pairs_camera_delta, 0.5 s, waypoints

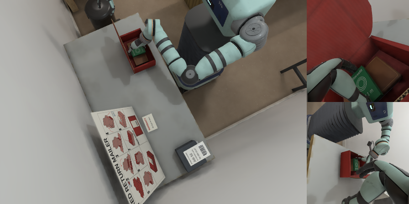R -248 -485 909, -20 51 84, 88 46 -7, 63, tips 13 2 104, 18 77 105, 3 77 105. L -94 -298 999, -1 17 99, 91 -40 7, 75, tips 12 8 104, 18 -80 105, 4 -81 105. Base. Camera 1772, 0 -18 -98

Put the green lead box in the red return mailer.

R: position x=+0 y=+0 z=+0 rotation rx=+0.1 ry=+0.0 rz=+0.0 grip=-1 thumb thumb_x=+0 thumb_y=+0 thumb_z=+0 index index_x=+0 index_y=+0 index_z=+0 middle middle_x=+0 middle_y=+0 middle_z=+0 | L: position x=+0 y=+2 z=+0 grip=-14 thumb thumb_x=+1 thumb_y=-3 thumb_z=+1 index index_x=+0 index_y=+1 index_z=+1 middle middle_x=+0 middle_y=+0 middle_z=+0 | base forward=+0 left=+0 turn_left=+0.0
